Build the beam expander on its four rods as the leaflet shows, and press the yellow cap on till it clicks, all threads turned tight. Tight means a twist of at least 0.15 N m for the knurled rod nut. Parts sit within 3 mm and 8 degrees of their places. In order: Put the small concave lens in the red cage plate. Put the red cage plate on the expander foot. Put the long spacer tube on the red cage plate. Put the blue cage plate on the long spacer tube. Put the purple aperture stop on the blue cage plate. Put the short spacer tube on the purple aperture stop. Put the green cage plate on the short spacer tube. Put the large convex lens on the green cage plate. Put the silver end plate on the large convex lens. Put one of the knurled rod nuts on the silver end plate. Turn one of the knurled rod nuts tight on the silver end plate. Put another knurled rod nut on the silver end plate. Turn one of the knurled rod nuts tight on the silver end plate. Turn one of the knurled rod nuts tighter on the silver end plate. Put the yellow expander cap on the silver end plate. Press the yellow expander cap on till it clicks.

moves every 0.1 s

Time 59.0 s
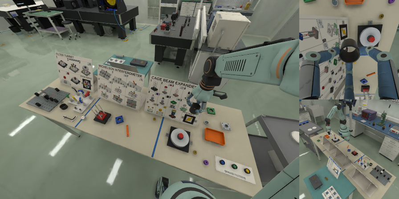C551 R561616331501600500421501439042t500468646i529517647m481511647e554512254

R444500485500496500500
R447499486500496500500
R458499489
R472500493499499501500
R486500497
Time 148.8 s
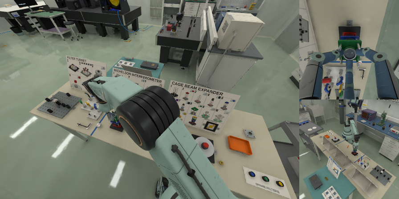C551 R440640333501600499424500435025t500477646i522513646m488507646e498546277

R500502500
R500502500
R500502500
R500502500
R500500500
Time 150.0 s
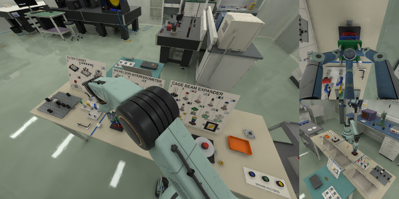C551 R440641333501600499424500435025t500477646i522513646m488508646e498546277

Rt500499500i501500500m499500500
Rt500498500i502501500m498501500
Rt500496500i503502500m496502500
Rt500494500i505503500m488507500
Ri506503500m486508500
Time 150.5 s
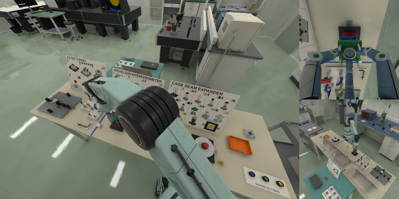C551 R440641333501600499424500435038t500472646i526516646m481511646e498546277

Ri504502500m490505500
hold
Rt500501500i497498500m500500501
Rt500503499m504498499
Rt500507498i493495498m508495497
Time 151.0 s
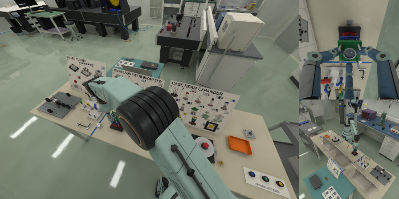C551 R440641333501600499424500435041t500472646i526515646m476514646e498546277

Rt500509498i490494497m512493496
Rt500498501i500500501m497502501
R501490500t500495502m494504503
R501475500t500494502
R511469499500502500500t500486501i512507501m487507501
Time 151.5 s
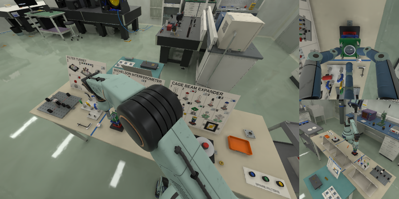C551 R441634333501600499424500435042t500470647i525515647m475514647e499544276

R528472498500505500500t500480500i517510500m482510500
R544482497500507500500t500484499
R554490497500509500500
R559496496500510500500
R560497496500510499500
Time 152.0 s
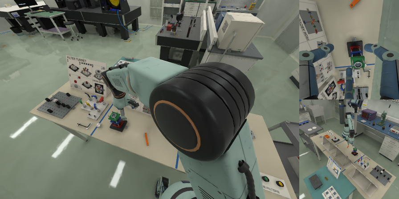C551 R467627331500600500415500448079t500452646i541524647m459524646e515528271

R560497496499510499500
R559497496499511499500
R560497496500511499500
R561497495500510499500
R561497495500510499500
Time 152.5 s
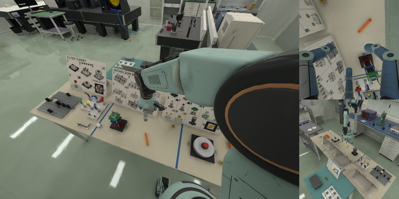C551 R500626328500600500406500465080t500452646i541524647m459524646e532518263

R560497496500510499500
R559497496500510499500
R561497496500511499500
R559497496499510499500
R559497496499510499500
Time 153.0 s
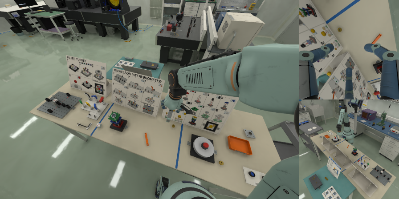C551 R532624325500600500401500484080t500452646i541524647m458524646e546512255

R560497497500510499500
R560497496500510499500
R561497496500511499500
R561497496500511499500
R561497497500510499500
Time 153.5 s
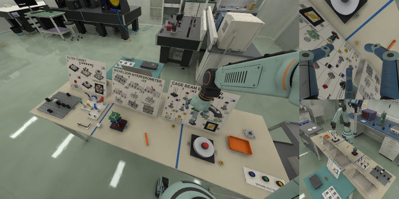C551 R565622322499600500400499504080t500452646i541524647m458524646e555510251

R560497497500510499500
R560497496499510499500
R560497496499510499500
R561497497500511498500
R560497497500511498500
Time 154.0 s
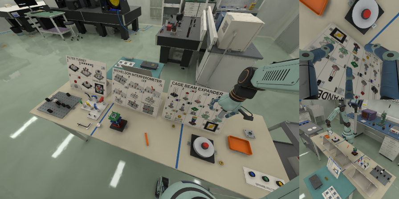C551 R597621319500600500403500523080t500452646i541524647m458524646e564512252

R560497496500510499500
R561497496500510499500
R561497497500510499500
R562497497500511499500
R560497496500511499500
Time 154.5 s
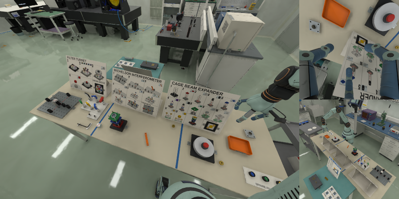C551 R630619317500600500409500542080t500452646i541524647m458524646e577517257

R561497496500510499500
R560499496500510499500
R559501496500510499500
R557509497500510499500
R556519497500510499500
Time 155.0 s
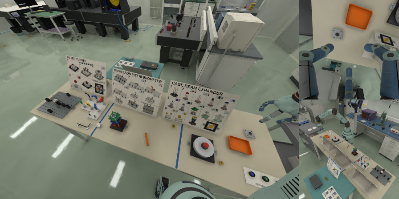C551 R661621314500600500419500558080t500452646i541524647m458524646e595529262

R548532497500508499500
R536544498500506499500
R523554499500504499500
R512558500
R505559501501501499500
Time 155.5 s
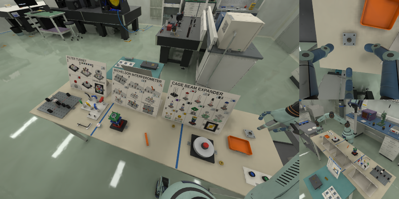C551 R676647313500600500424500565080t500452646i541524646m458524646e611546267

R501559501
R500549501
R499536500
R499522500
hold
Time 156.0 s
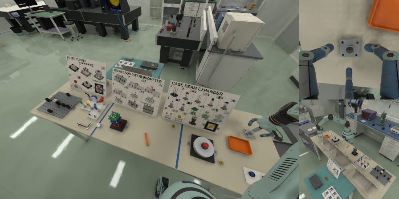C551 R676667313500600500424500565080t500452646i542524646m458524646e616557271

R500501500500500500500
hold
hold
R500506500
R499514500
R499517500
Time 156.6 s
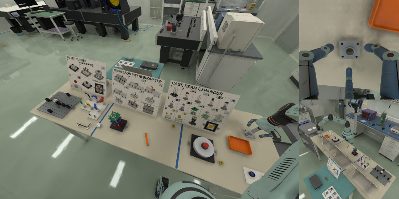C551 R676670313500600500424500565080t500452646i542524646m458524646e617559271

R499514500
R499509500
hold
R500501500
Rt500505500i496497500m504498500
